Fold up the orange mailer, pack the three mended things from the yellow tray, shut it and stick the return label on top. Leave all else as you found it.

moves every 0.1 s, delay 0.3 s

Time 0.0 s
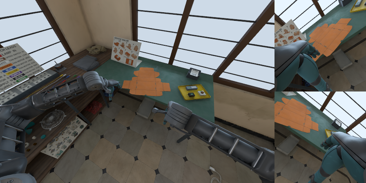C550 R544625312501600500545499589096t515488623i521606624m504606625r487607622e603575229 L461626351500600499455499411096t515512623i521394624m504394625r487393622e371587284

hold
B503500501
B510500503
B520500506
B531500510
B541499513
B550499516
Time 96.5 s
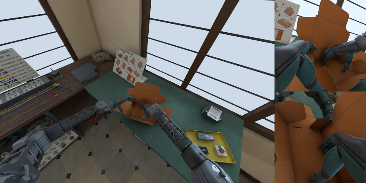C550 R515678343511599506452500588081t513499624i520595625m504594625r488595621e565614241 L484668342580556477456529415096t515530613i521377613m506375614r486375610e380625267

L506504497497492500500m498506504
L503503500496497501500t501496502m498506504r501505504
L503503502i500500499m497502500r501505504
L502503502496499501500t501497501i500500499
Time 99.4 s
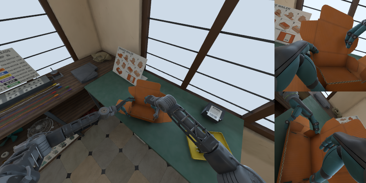C550 R529647338517597520429497571080t515499624i521594625m504594625r488595621e589603234 L488668346584555496476530408096t515522617i521387619m510381618r486383617e380625266

R560505487509498504500
R559511485509498503500
R557516484510499502500t500499500i500501500m500501500r500501500 Lt501500500
R555521482510499501500
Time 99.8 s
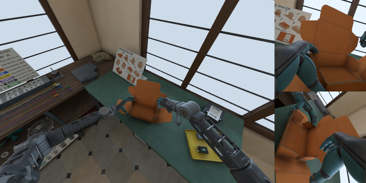C550 R553646334512593534424486564080t515499624i521594625m504594625r488595621e602605218 L488668346584555496476530408096t514523617i521386619m510381618r486383617e380625266

R550526483509499501500
R534535488507500500500
R513541495504500500500e493517493
R493537502
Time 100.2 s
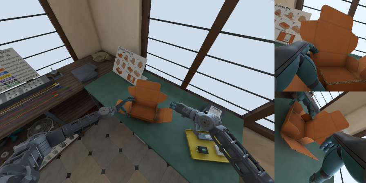C550 R575653328508588546424475560082t515498624i521595625m504595625r488596621e608609203 L488668346584555496476530408096t515523617i522386619m510381618r486383617e380625266

R482524506
R476505508502499500500
R474490508504499501500
R476480508506497502500
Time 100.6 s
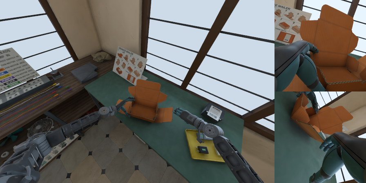C550 R579667326507586550424472558082t515498624i521595625m504595625r488596621e605615203 L488668346584555496476530408096t515523617i522386619m510380618r486384617e380625266

R479476509508496504500
R478477510512495505500
R475483511515494506500
R471490512515495506500
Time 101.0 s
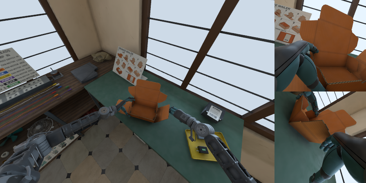C550 R569662330504583556423467554082t515498624i521595625m504595625r488596621e603617205 L488668346584555496476530408096t515523617i522386619m510380618r486384617e380625266

R470495513513496506500 Lt500498501i499500500m494504502
R469500513512496505500e470524508 Lt500494502i499503501m494505502
R469504512511497505500 L500505498
R468509511510497505500 Lt500495502
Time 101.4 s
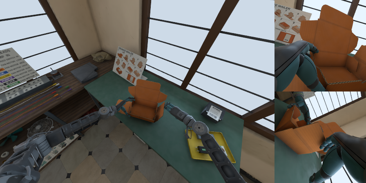C550 R558656336492571570423451541082t515498624i521595625m504595625r488596621e594626206 L488668346584555496476530408096t515523617i522386619m510380618r486384617e380625266

R471510510509498504500i501501500
R481507507506499502500 L500505498t500496502m494505502
Ri501503500 L500504498t500495502i500501501r502506502
R500501500500500500500 L500504498t500494502i500502501m494506502
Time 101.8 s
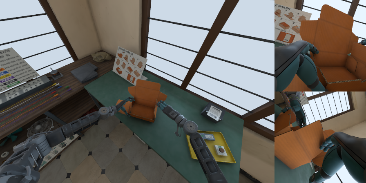C550 R544657341484559579425440529081t515498624i520593626m504595625r488596621e579635209 L488668346584555496476530408096t515519618i521389620m510381618r486384618e379624266

Ri501503499 L499504498t501493502i500503501
Lt501492503i500503501m495506503
Ri502503499 L499504498t501492503i500503501m495506503r502505502
Ri502503500 Lt500492503
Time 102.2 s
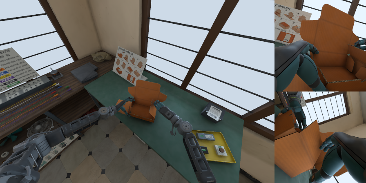C550 R541658342483555581426438526082t515498624i520595626m504595625r488596621e577637210 L488668346584555496476529408096t514518619i521390621m510382618r486385618e379624266

L499503499t500490503i500503502m494507503r502505502
Lt501489503i500504502m494508503r502505502
Lt501489503r502506503
L499503500t501489502i500504501m495508503r501506502
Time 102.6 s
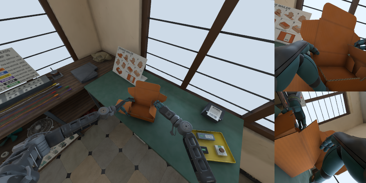C550 R541658342483555581426438527082t515498624i521596625m504595625r488596621e577637210 L487668345584555495476529408096t514514621i521393622m510384620r486386619e379624266

Ri501501500 Lt501486504i500507503m495511505r501509502
Lm495511504r501509502
Lt501489503i500505502m495509503r502508501
Li500503501
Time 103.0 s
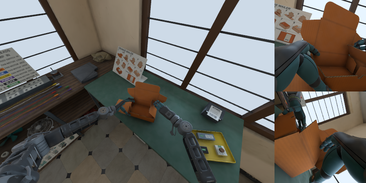C550 R541658342483555581426438527082t515498624i521596625m504595625r488596621e577637210 L487667345583555495476529407096t515507623i521398624m509389622r486390620e378624266

Ri501501500 Lt501490502i500502501m495508502r502506501
Lt501489503i500504501m495512502r501510501
Rt500501500i501500500m500498500r500498500 Lt501494502i500502500m495511502
R497502500t500503500i500499500m500499500r500497500 L501504498t501497501i500499499m495509501
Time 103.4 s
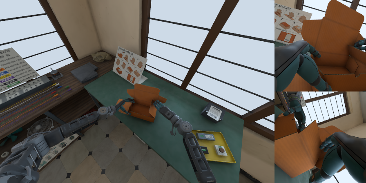C550 R541658342483555581426438526082t515498624i521596625m504595625r488596621e577637210 L487667345583555495476529407091t514504625i521404627m509392624r486394620e378623266

R494505501500500501500t500509501i500496500m500497500r500495500 Lt500498501i500496499
R491507502501500502500t500514501i500493501m500496500 Lt500499500i500496499m495507501r502506501
R489508503501500502500t501517500i500490501m500494500r500496500 Li500497499
R490509503t501511499m500495500r500496500 Lt501500500i500498499m495506501
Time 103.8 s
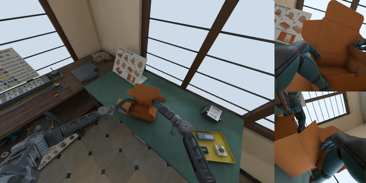C550 R540658342483555581426438526079t515500624i521595626m504594625r488594621e576637210 L487667345583555495476529408091t515506625i521406627m509393625r485399621e378623266

R490508503500501501500t501511499i500490500m500494500r500495500 Li500498500
R492508503498501496500t500507499i500490499m500492500 Lt500501500
R493506502496501489500t499493500i501503499m500499500 Li500499500
R494505502494500484500i501498499m500498500r500497500e528480510 Lm495505501
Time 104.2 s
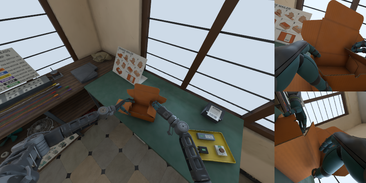C550 R536661344481554582428436525056t516517625i520587626m504588625r488588621e571639211 L487667346583555495476529407094t515507625i521402626m509394625r486400621e378623266

R493506502493500482500t501496500m500499500r500499500
R495507501492499482500t501502500i501498500m500499500r500496500
R497508500492499482500t501511499i500497500m500498500r500495500
R498509499493500483500t501516498i500494500m500497499
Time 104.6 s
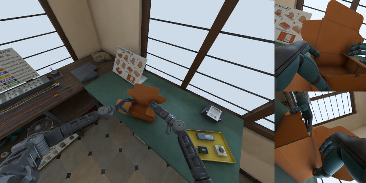C550 R534663345490560579419449529056t515513624i520585625m504584625r488584621e579632215 L487667346583555495476529407096t515509624i521401626m509394625r486400621e378623266

R498510499494500484500t501511499i500495500m500498500
R498511499494500485500t501510499i501492500m500497500r500497500
R498511499494500487500t502509499i501491500m500496500r500497500
R499510499495500489500t503510498i500491499m500495499r500496500
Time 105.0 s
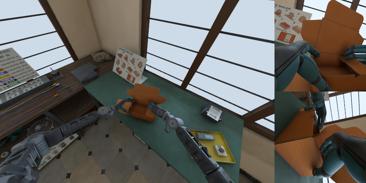C550 R534666345507568573409473533047t514520624i520582625m504581625r488580621e588619223 L487667346584555495476529407096t515509624i521400626m509394625r486400621e378623266

R500509498496500491500t503513498i500492499m500495499r500496500
R500508498497500493500t503513498i500493499m500496500r500496500
R500507497497500496500t503513497i500493499m500496500
R500506497t503512497i500493499m500496500r500497500
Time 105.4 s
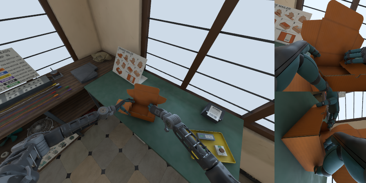C550 R535670345519570569406492534036t514525623i520575625m504576624r488576621e586619225 L487667346583555495476529407096t515509624i521400626m509394625r486400621e378623266

R500505497499500501500t503512497i500493499m500496499r500497500
R500505497501500503500t504511498m500497500r500497500
R500505497501500505500i500494499m500498500r500497500
R500504497t504510498i500494499m500498500r500497500
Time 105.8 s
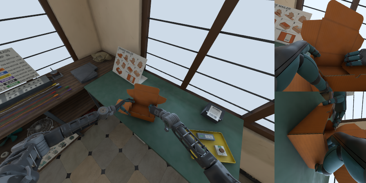C550 R537671345523570567406498534025t514530622i520570624m504571624r488572621e585619225 L487667346584555495476529407096t515509624i521400626m509394625r486400621e378623266

Ri500494499m500498500
Rt503509498i500494499m500497500r500498500
Rt503509498i500494499r500498500
Ri500494499m500498500
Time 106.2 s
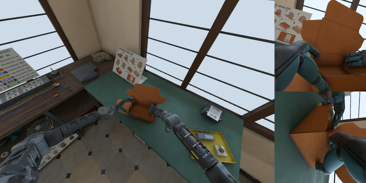C550 R538672345521570568406494534018t514534622i521567624m504568624r488568621e586619224 L487667346584555495476529407096t515509624i521400626m509394625r486400621e378623266

Rt503510498i500494499m500498500r500498500
Ri500494499m500498500r499498500
Rt504511497i500494498r499498500
Rt504511497i500494499m500498500r500497500
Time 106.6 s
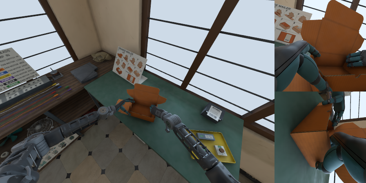C550 R538672344521570568406494535015t514535622i521565624m504565624r488566621e586619224 L487667346584555495476529407096t515509624i521400626m509394625r486400621e378623266

Rm500498500
hold
hold
Rt503507498i500498499
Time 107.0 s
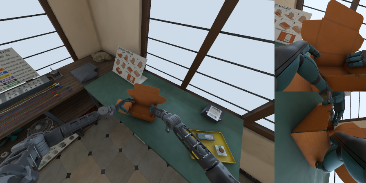C550 R538672344521570568406494535011t514537623i521562624m504563624r487563621e586619224 L487667346584555495476529407096t515509624i521400626m509394625r486400621e378623266

Rt503505499i500499499m500501500
R495502498504499497500t504511496i500496498m500499499
R496503497509499491500t504516495i499493498m500498499
R497503496508499491500t505526489i499487496m500494498
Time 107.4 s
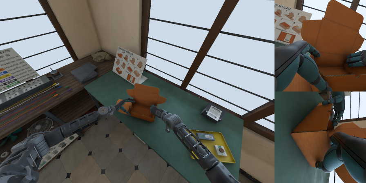C550 R538672344521570568406494535011t514536623i521562624m504563624r488562621e586619224 L487667346584555495476529407096t515509624i521400626m509394625r486400621e378623266

R496501497t505527487i499487495m500494498
R496499499t506526487i500486495m500493498r500498500
R496497499
R496495499t505525488r500498500
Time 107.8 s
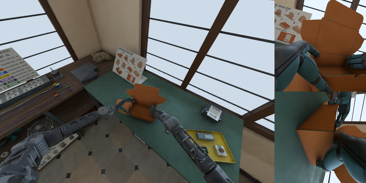C550 R538672344527561575406501533004t515541622i520559623m504561623r488562621e586622222 L487667346583555495476529407096t515509624i521400626m509394625r486400621e378623266

R496493500i499486494r500496499
R497495500
Rt505526487r500495498
hold
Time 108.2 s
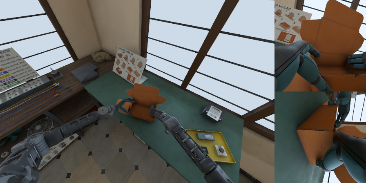C550 R538671344526561574406501533004t515540622i521559624m504560624r488561622e586622222 L487667346583555495476529407096t515509624i521400626m509394625r486400621e378623266

hold
R498506499t504523489i500489496r501496499
R499512499t504518492i500493497m500496498r501497499
R498515499t503514494i500495498m500497498
R498516499t503511496m500498499r500498499
R498521499t503510497i500497499m500499500r500499500
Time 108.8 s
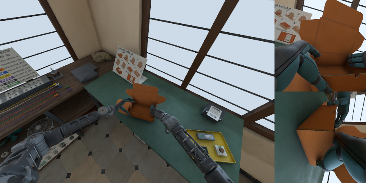C550 R538672344526561574406501533004t515540622i520559624m504560624r488560621e586622222 L487667345584555495476529407096t515509624i521400626m509394625r486400621e378623266

R498523498t502511497i500499500m500501501 Lm496505501r502504501
R499523498t502511497 L500502498t500501500i500498499m496504500r502501501
R500521497t503510497i500501501 L499500498t500503499i500494498m496500500r502494500
R500513497t503508498i500502501m500501501 L499497498t500507497i500489496m496495498r502489498
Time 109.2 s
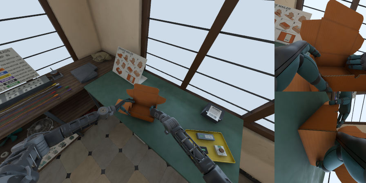C550 R537674344525562574406499533006t514537623i520558623m504559623r488559621e585622222 L487667345584555495476529407096t515509624i521400626m509394625r486400621e378623266

R500506497t503505499 L498493499t501505498i500492497m495497499r502491499
R500500498t501502500i500500499 L492482500t500507496i500492496m495494496r502486496
R500496498t500499500m500500499r500501500 L483474500m496494496r502489496
R500496498t499497500i500501499m500501499r500502500 L467471502500501501500t500503498m499496498r501494497
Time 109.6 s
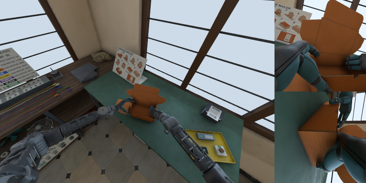C550 R537674344526564572406500534008t512537624i520559624m504561624r488559621e585622223 L487666345583555495476528407096t515514622i521393623m508391624r486395620e377621267

Rt499500500i500499500m500497499r500499500 L457475506501503502500t502501499m500499500r500500499
R500500500m500497500r500499500 L460481508503507506500m501501501r500503501
R499501501t503505499i500504501m500502501r500499500 L472488508505511511500e489470509
R500503501t503510498i500502501r500501500 L482491508506514513500t499500500
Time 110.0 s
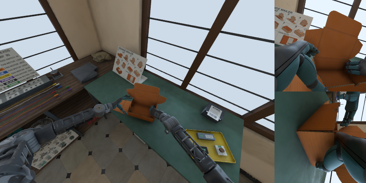C550 R538673344526562574406500533013t513533624i520561623m504561624r488561621e586622222 L478656346583556494475527407096t515519619i521387620m503385620r488383617e368611266

R500504501t503513496i500499500m500501500 L487494508506514514500
R500507500i500495499m500498499 L488496507506514514500
R500510499i500494499m500496499r500498499 L488496506506514514500
R500514499i500496499 L488496506506514514500
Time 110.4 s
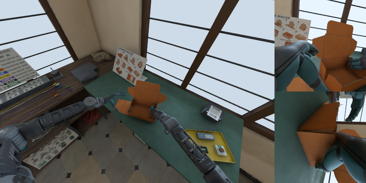C550 R538673344526561575406500533013t514535624i520564625m504563625r488560621e585623222 L466652349572568486457529415096t516519619i521387620m504386621r488386618e365601270

R500517498i500498499r500497499 L488496505506514514500
R500520498t503510497m500499500r500499500 L488496505505514514500
R501523497 L488496505505514514500
R501522497 L488496505506514514500
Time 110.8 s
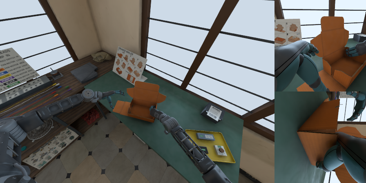C550 R537674344526562574406499533008t513537624i520560624m504560624r488560621e584623222 L461651351554582480436525428096t516519619i521387620m504386621r488386618e367596275

L488497503506514514500
L488497503505513513500
L490497502505512512500
L492498502504509509500
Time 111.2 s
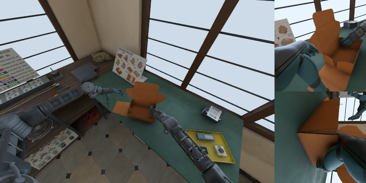C550 R537675344525564573406499533009t512536624i520560623m504560624r488560621e584622223 L455650354533592478419516444096t516519619i521387620m504386621r488386618e370596279

L495499500502506506500
L497500499
hold
hold
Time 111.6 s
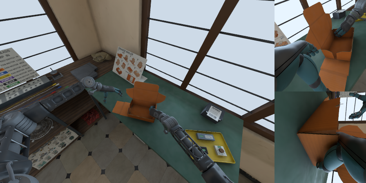C550 R537675344525565572406500534009t511536624i520560623m504560624r488560621e584622223 L451649355516597480410506458096t516519619i521387620m504386621r488386618e372596282

hold
hold
L498500498
hold
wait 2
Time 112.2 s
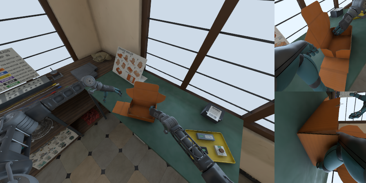C550 R537675344525565572406500534009t511536624i520560623m504560624r488560621e584622223 L451649355514597480409505459096t516519619i521387620m504386621r488386618e372596282

R503517496
R502514496i500500501
R502512496
R502509496t503507498m501500500
R502507497t501502499i500500499m500499500
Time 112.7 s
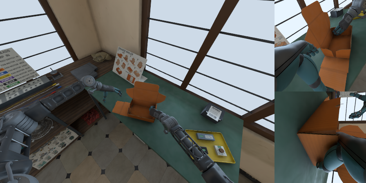C550 R537675344526565572406500534009t511536624i521560624m504560624r488560621e584622223 L451648355514597480409505459096t516519619i521387620m504386621r488386618e372596282

R501504497t500499500m500500499r500501500
R501501497t500497500i500502499m499502500r500503500
R501495496t499500500i500501500m500501500r500501500
R500476493499500501500t500499500i500502500m500502500r500502500
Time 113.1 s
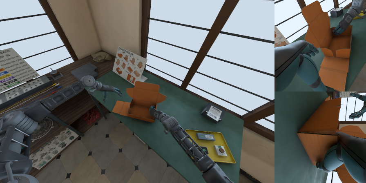C550 R537675344526564573406500533011t512535624i521561624m504561625r488561621e584622223 L451648355514597480409505459096t516519619i521387620m504386621r488386618e372596282

R498456492494500503500t500493500i500505500m500506500r500507500
R495452494489502505500t502488500i500512501m500510501r500510500
R491464496486504506500t503490499m500507500r500506500
R486480499485506508500t504488499i500514500m500507500r500507500
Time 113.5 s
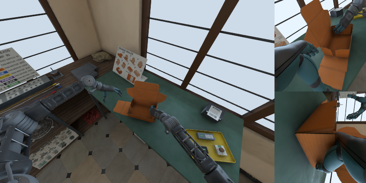C550 R537666342525566571406500534020t512530624i521566624m504565625r488564621e588620222 L451648355514597480409505459096t516519619i521387620m504386621r488386618e372596283

R484490502484508509500i500509500m500505500r500506500
R485498504484509509500t501495500i500504500m500505500r500507500
R485497505484509509500t499497501m500506501r500507500
R485498504484509509500
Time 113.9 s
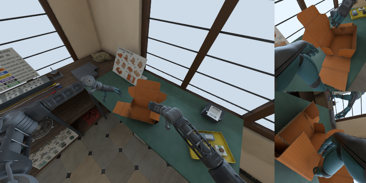C550 R532656340522582553409498541047t516516624i521581625m504574625r488574621e587615228 L451648355514597480409505459096t516519619i521387620m504386621r488386618e372596282

R485498504484509509500t500497500i500501500m500505500r500505500
R487498504485508508500
R489499503487507507500t501498500i500502501m500503500r500503500
R492499502491505505500
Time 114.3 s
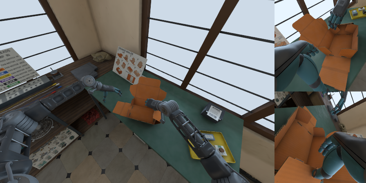C550 R526656341517594531416498554054t514512624i521581625m504580626r487581621e579612235 L451648355514597480409505459096t516519619i521387620m504386621r488386618e372596282

R495500501494503503500t501499500i500501500
hold
hold
hold
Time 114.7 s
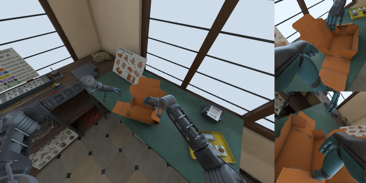C550 R522655342512598516420500560059t515509624i521583626m504583626r487584621e574610240 L451648355514597480409505459096t516519619i521387620m504386621r488386618e372596282

Rt501501501
hold
R500501500500501500500
R500502500t501501500
hold
Rt500501500
hold
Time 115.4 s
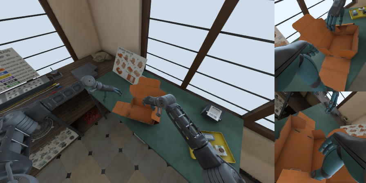C550 R522655342512598515421500561059t515510625i521583625m504583626r487584621e574610240 L451648355514597480409505459096t516519619i521387620m504386621r488386618e372596282

Rt500501500
R500500499t500498500i500502500m500502500r500502500
R496493498500504501500 L502500500499498499500
R491487497499509501500t500495499i500504500m500504499r500504500 L504501501496495498500t499502499i500499499m500499499r500499499
R487487497499514502500 L508502501493491497500
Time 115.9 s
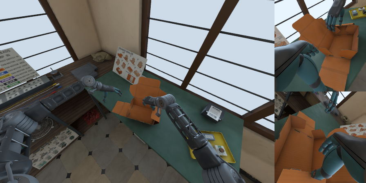C550 R522655342512598515421500561058t515510625i521584625m504584626r487584621e574610240 L451648355514597480409505459096t516519619i521387620m504386621r488386618e372596282

R486493497498518502500t500496500i500504500m501504500r500504500 L511503502490488496500i500498499m500498499r500498499
R487498495497520503500 L513503502488486495500t500501499
R487502495497519503500t500497500i500503500m500503500r500503500 L513503502487485494500t500502499i500498499m500498499r500498499
R491515497498515502500t500498500m500502500 L514503501487485494500
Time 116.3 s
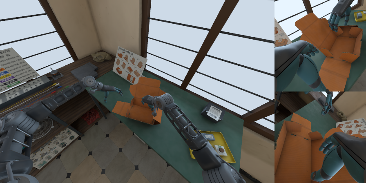C550 R518651340512599511433500574067t515505624i521588625m504588625r487589621e573610240 L454649355520594474414504448096t515521618i521386619m504385620r488385617e373598283

R494529498499510501500t500498500i500502500m500502500r500502500 L514504501487485495500t500502499i500498499m500498499r500498498
R497541499 L514504501487485495500m500499499
R499546499t500498500i500502500m500502500r500502500e493513495 L514504501487485494500t499502499i500498499m500498499r500498499
R500546500 L513503501487485494500t500502499i500499499e502503501
